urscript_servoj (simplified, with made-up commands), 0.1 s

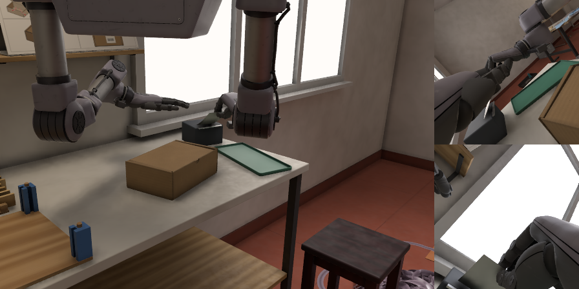R joints 12 -2 79 92 -42 -91, 605 -47 140, 62 56 -56, 42 37 83, 0, tips 15 41 123, 21 51 125, 5 51 123, -12 43 56, -28 41 51. L joints -5 -1 113 49 -70 -55, 449 108 121, 25 -34 -91, -53 74 -42, 29, tips 56 -104 74, 30 -143 97, 5 -153 102, -20 -145 98, -44 -122 85. Torso joints 535. Base. Camera -771 -284 472, 94 16 -31, 18 -98 3
right: servoj([0.2087, -0.0329, 1.3859, 1.5975, -0.7249, -1.5962])
right: rq_move(255)
right: set_thumb([0.015, 0.041, 0.123])
right: set_index([0.021, 0.051, 0.125])
right: set_middle([0.005, 0.051, 0.123])
right: set_ring([-0.012, 0.043, 0.056])
right: set_little([-0.028, 0.041, 0.051])
left: servoj([-0.0859, -0.0149, 1.9749, 0.8539, -1.2246, -0.9668])
left: rq_move(177)
left: set_thumb([0.056, -0.104, 0.074])
left: set_index([0.030, -0.143, 0.097])
left: set_middle([0.005, -0.153, 0.102])
left: set_ring([-0.020, -0.145, 0.098])
left: set_little([-0.044, -0.122, 0.085])
set_torso([0.535])
set_base([0.000, 0.000, 0.0000])

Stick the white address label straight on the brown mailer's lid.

right: servoj([0.1558, -0.0254, 1.5168, 1.5189, -0.7281, -1.4799])
right: rq_move(254)
right: set_thumb([0.017, 0.055, 0.117])
right: set_index([0.020, 0.039, 0.120])
right: set_middle([0.005, 0.045, 0.120])
right: set_little([-0.028, 0.040, 0.051])
left: servoj([-0.0863, -0.0155, 1.9751, 0.8526, -1.2241, -0.9675])
left: rq_move(178)
left: set_thumb([0.055, -0.104, 0.074])
left: set_index([0.031, -0.143, 0.097])
left: set_little([-0.044, -0.121, 0.086])
set_base([0.000, 0.000, 0.0003])
